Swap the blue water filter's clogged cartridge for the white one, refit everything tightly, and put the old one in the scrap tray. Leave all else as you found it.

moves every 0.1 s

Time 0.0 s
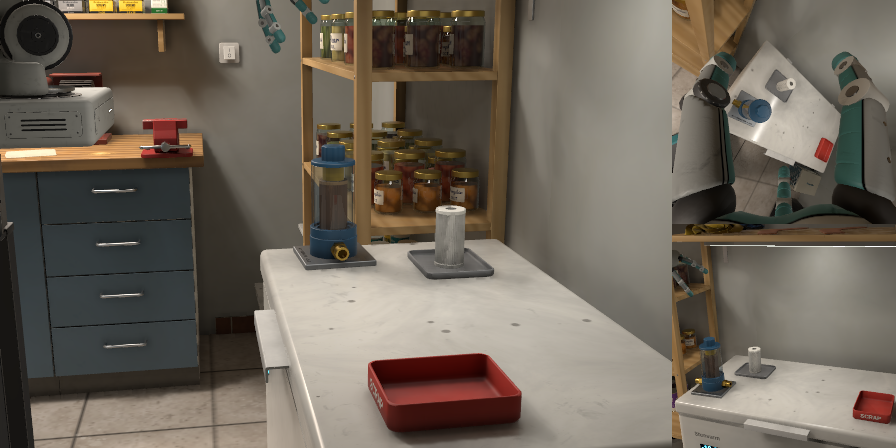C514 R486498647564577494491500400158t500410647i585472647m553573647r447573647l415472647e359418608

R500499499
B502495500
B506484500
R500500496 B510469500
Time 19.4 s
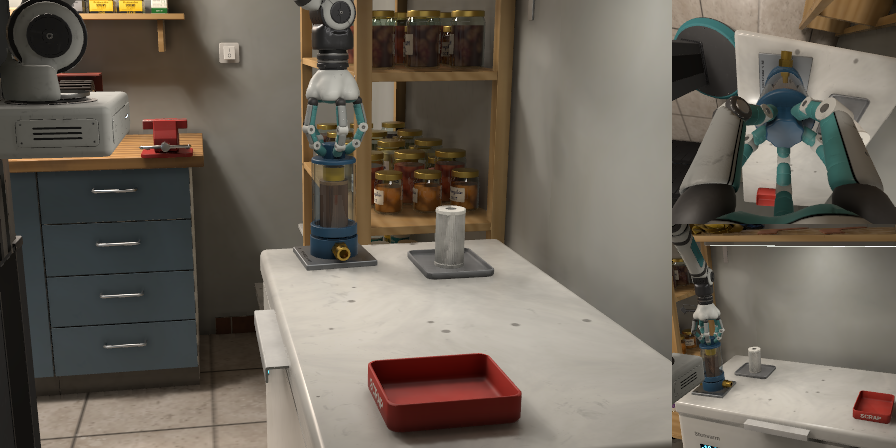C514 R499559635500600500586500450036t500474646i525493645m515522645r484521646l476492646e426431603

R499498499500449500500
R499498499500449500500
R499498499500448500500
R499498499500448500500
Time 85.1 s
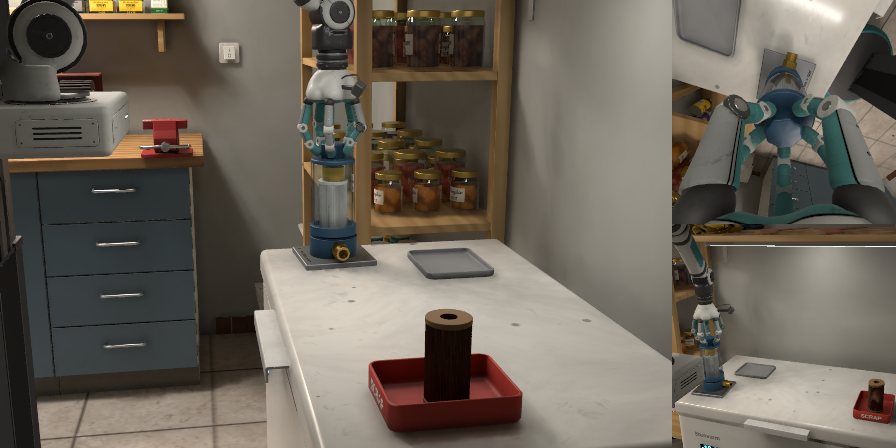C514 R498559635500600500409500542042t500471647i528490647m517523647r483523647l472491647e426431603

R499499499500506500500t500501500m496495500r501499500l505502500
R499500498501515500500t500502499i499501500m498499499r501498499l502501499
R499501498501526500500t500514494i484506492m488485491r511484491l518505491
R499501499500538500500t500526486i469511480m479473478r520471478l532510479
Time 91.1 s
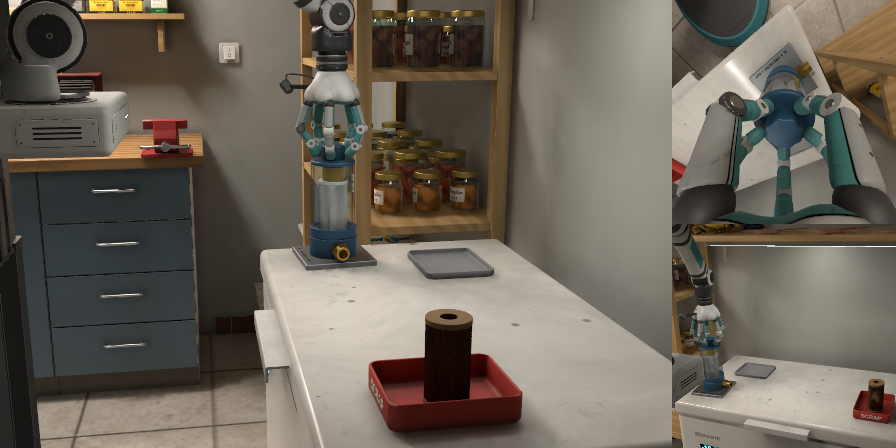C514 R498560635500600500598500521050t500468647i531490646m520527646r481527647l469490647e427431604

R499499498501504500500t500506500
R500499499500504500500t500505500i496502500m498497500r503495499l505502500
R500499499500504500500t500505500i496501500m498497500r503495499l505502500
R499499499500506500500t500501499i496501500m498497500r501499499l505502500
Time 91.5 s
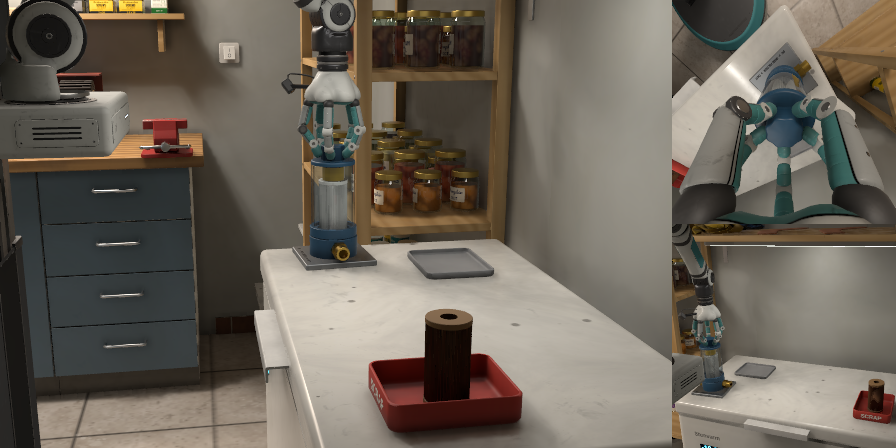C514 R498560635500600500599500515041t500472647i528491647m517524646r484523647l473492647e427431604

R499502499500515500500t500500499i500499500m498497500l500500499
R499505499500526500500t500508497i492503496m495494497r505492496l509502496
R499507499500533500500t500521490i476509486m485481487r515477486l525507485
R499507499500536500500t500530482i463513474m478470475r522467474l538511473
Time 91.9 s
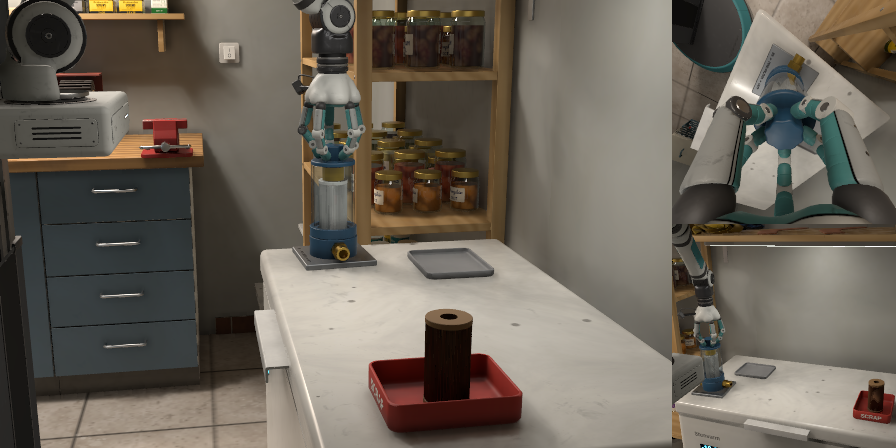C514 R498561635500600500597500476037t500474646i525491645m516522645r485522646l475493646e428432604

R499508499500537500500t500532479i461514470m476468471r524465469l541512469
R499509499500536500500t500532480i462514471m476468472l540511470
R499510499500536500500i462513471l540511470
R499510499500535500500
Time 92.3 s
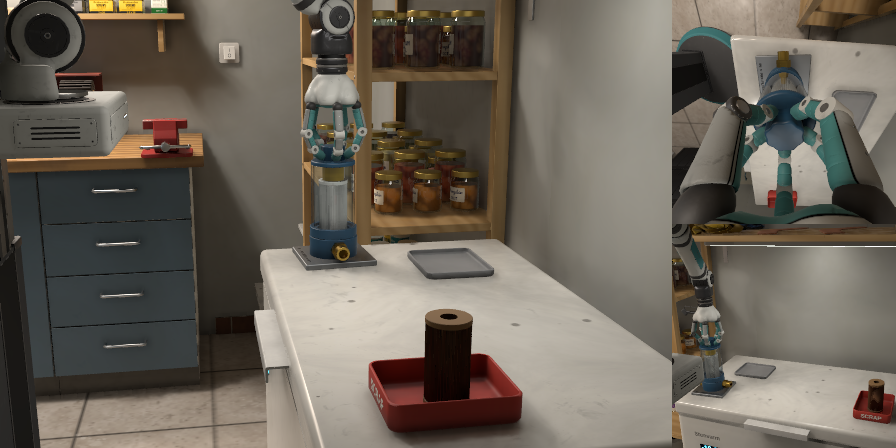C514 R498561635500600500571500429036t500475646i525492645m516522645r485522645l475493645e428432604

R499511498500525500500
R500512498500514500500
R500512498500508501500
R499511498500507501500
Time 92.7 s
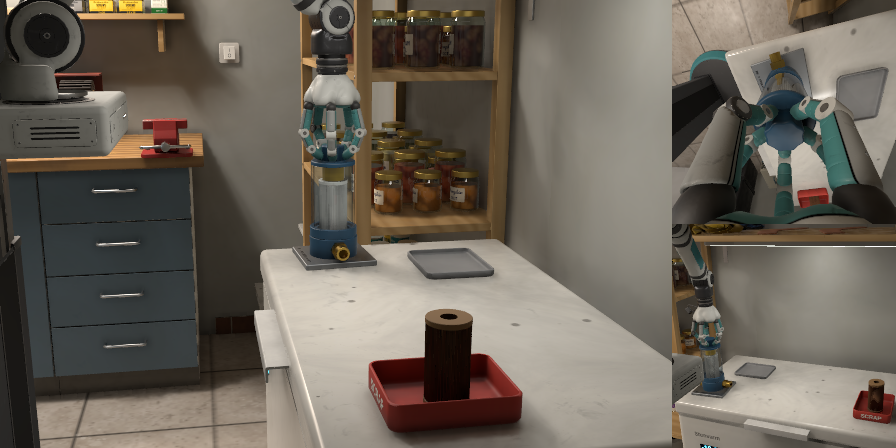C514 R498561635500600500554500416036t500475646i525492645m516521645r486522645l476493645e428432604

R499512498500508500500
R499512498500509500500
R499512498500513500500
R500512498500519501500
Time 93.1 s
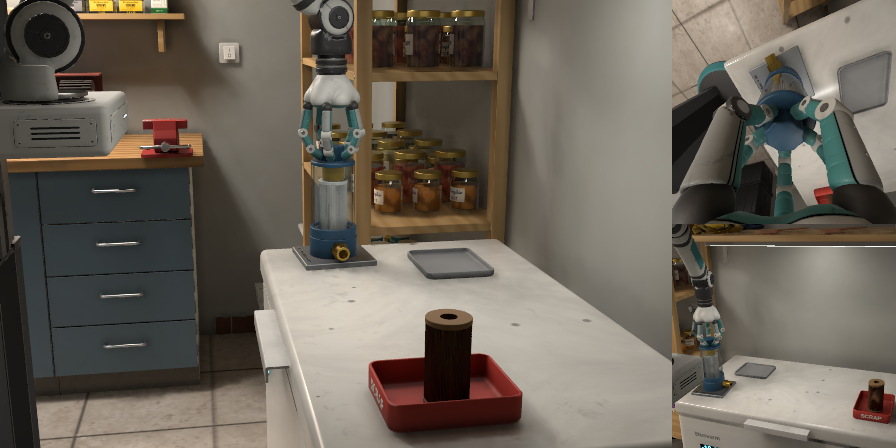C514 R498561635501600500539500408036t500475646i525492645m516521645r486522645l476493645e428432604

R500512498500522501500
R499512498500523500500
R499512498500523500500
R500512498500521501500
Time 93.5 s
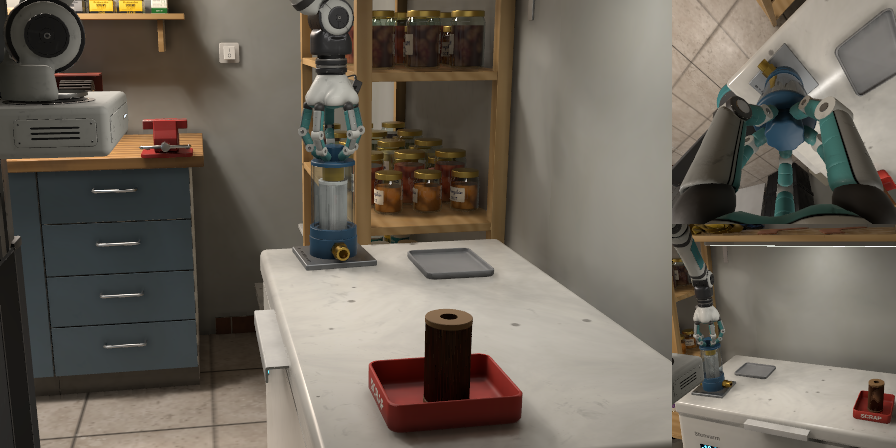C514 R498561635501600501507500400036t500475646i525491645m517521645r487522645l476494645e428432604

R500512498500516501500
R500512498500512501500
R500513498500509500500
R500512498499508500500
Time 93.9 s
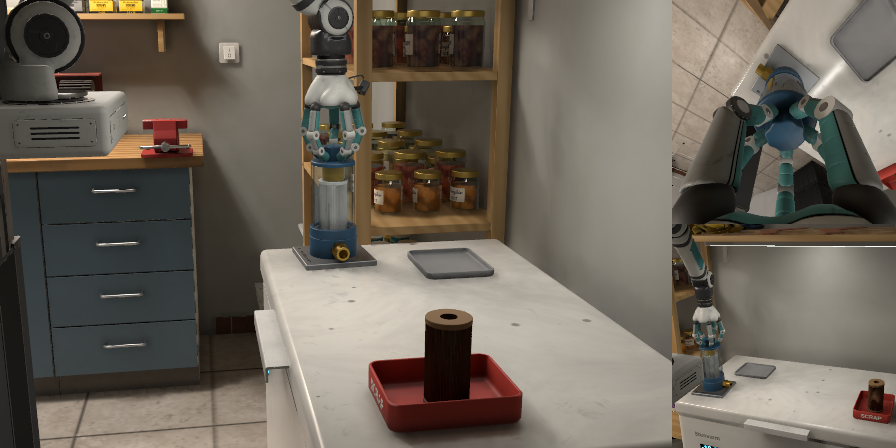C514 R498562635501600501491501400036t500475646i525490645m518520645r488523645l476495645e428432604

R502500499500498501500
R502500499
hold
hold
hold
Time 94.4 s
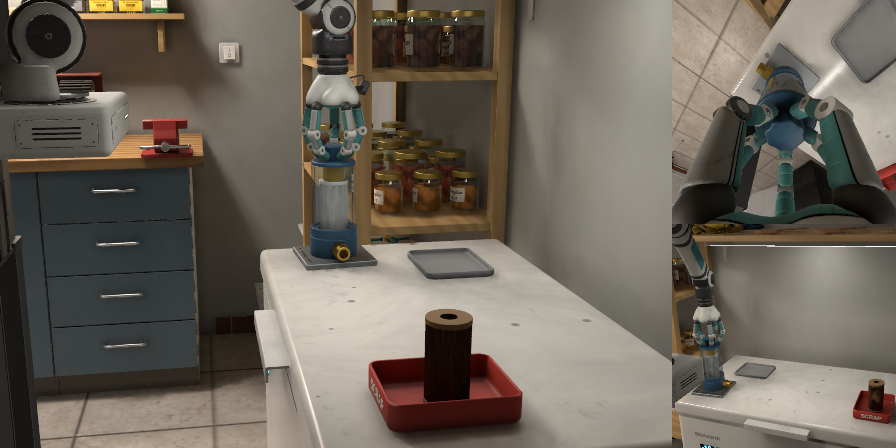C514 R498561636500600501494501400036t500475646i525491645m517521645r487522645l476494645e428432604

R500507499500502500500i461513471m476468472r523465470l539511470
R500512499500505500500
R501513499500508500500i461514471m475469472r522465471l539509471
R501513499500512500500
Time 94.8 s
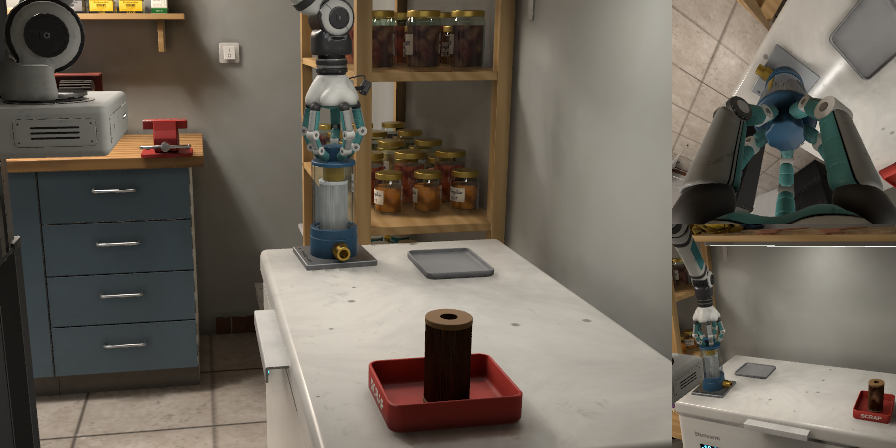C514 R498562636501600501488501401036t500475646i525489645m519520645r489523645l476496645e428432604

R501513499500514501500
R501513498500515501500
R501513498500515501500
R501513498500514501500
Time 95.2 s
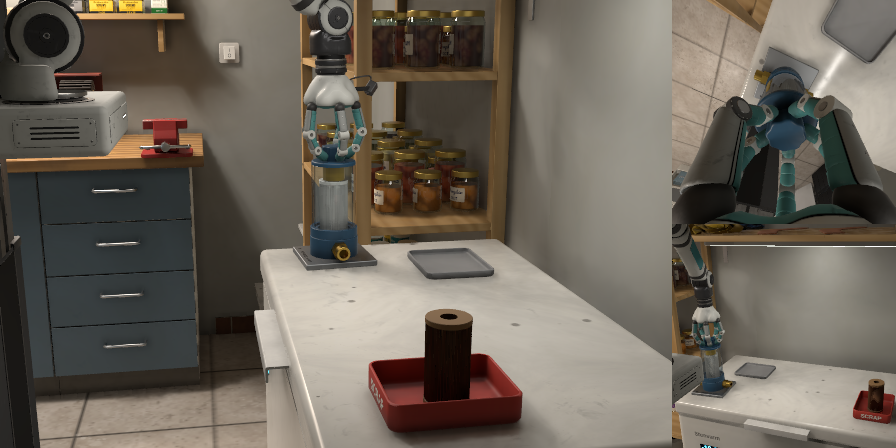C514 R498562636501600501469501405037t500475645i525488645m521519645r491524644l477498644e428432604

R501513498500510501500
hold
hold
R502508497500504502500t500524487i469514480m475477481r515472481l529504481
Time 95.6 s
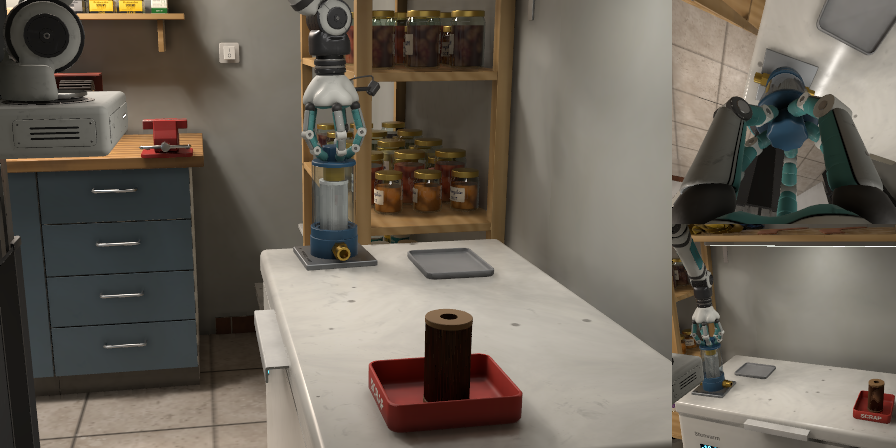C514 R498562636502600501462501408037t500475645i525487645m523518645r494525644l478499644e428432604

R502504497500505502500t500508496i488505495m491491495r505489495l511501495
R502501497500505501500t500499500i499500500m499500500r499500500l500500501
R501497497500504501500i499500500m499500500r499500500l499500500
R501497498501503501500i500501500m499501500r499500500
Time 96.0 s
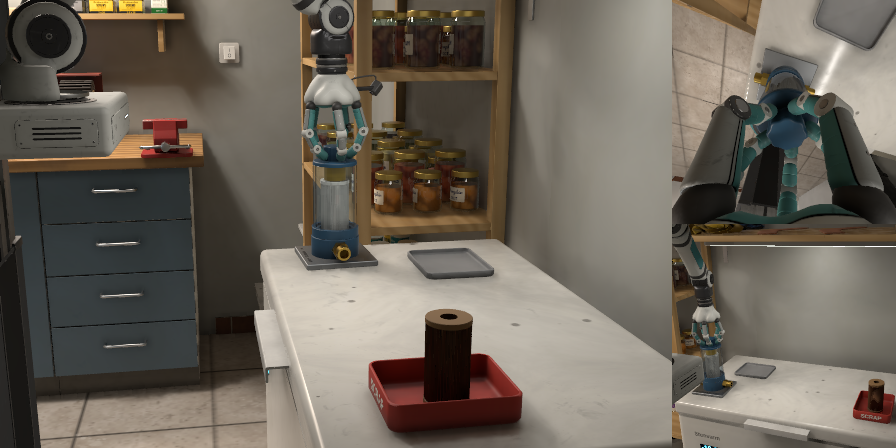C514 R499561636501600500457501410042t500472646i527485646m525518645r493527645l475499645e427432604

R500498498501503501500t500501500l501499499
R499497498500502500500t500498500i503501500m501502500r499501500l500498499
R499494498t500493499i508501500m502508500r493504500l493494499
R498487498500501499500t500487499i513500500m502512501r486507501l487491500
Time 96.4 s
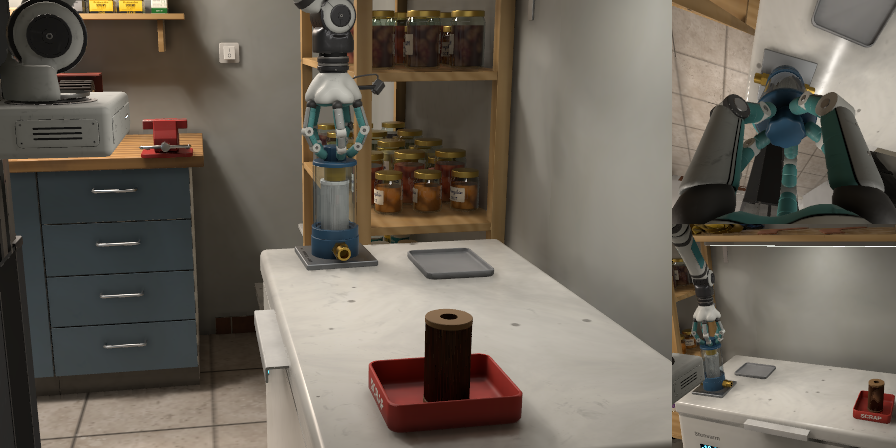C514 R499560636500600501455501411046t500470646i529486646m525521645r491528645l473497645e427432604

R497478498500501498500t500486500i513500500m502514501r485507501l484489501
R489470495502499493500t500488501i513498500m503514501r487508501l486491502
R480466491505497487500t500492501m503510501r491507501
R473468488507497483500i505499500m502506500l495497501
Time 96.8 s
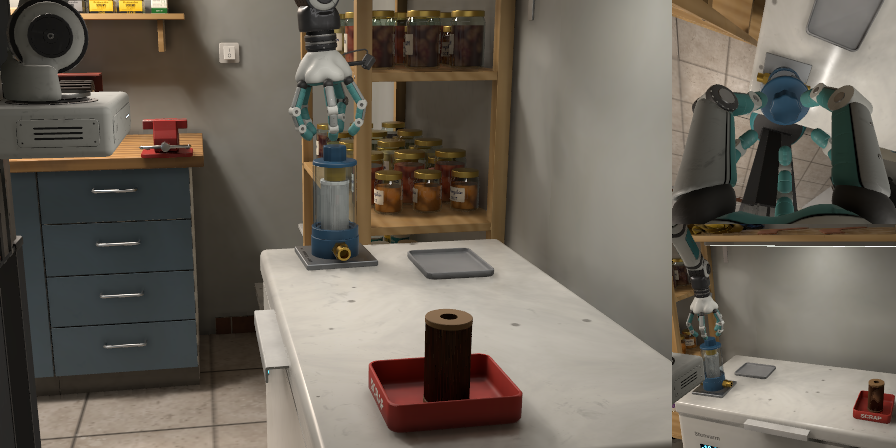C514 R495548634511599504456509410075t500455646i544485646m528537647r475537646l457486646e414424598

R471472486507496482500m500502500r497502500
R476480488506497484500t500499500
R483486492505498488500
R491493496
